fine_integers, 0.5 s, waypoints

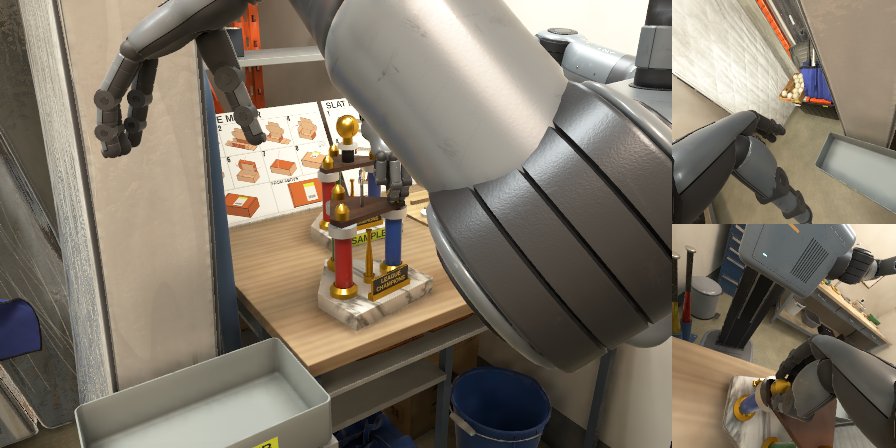R 473 -25 195, 0 0 -100, -88 47 0, 18, tips 16 29 123, 25 63 124, 6 63 124, -13 40 61. L 291 441 408, 0 -1 -100, -64 -77 1, 96, tips 17 13 122, 29 -106 123, 6 -107 125, -18 -107 121. Base. Camera -162 645 509, 71 -59 -38, -65 -76 -3
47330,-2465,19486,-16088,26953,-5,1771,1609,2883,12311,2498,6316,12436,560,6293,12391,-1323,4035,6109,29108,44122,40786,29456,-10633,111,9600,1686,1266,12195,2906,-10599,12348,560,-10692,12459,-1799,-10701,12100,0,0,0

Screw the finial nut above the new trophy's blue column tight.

47312,-2445,19471,-1086,31344,-27,228,1814,4076,12045,2402,5710,12301,560,5970,12287,-1328,4137,5694,29083,44092,40816,29465,-10635,113,9600,1684,1264,12196,2906,-10598,12349,560,-10691,12459,-1799,-10702,12099,-2,1,-1
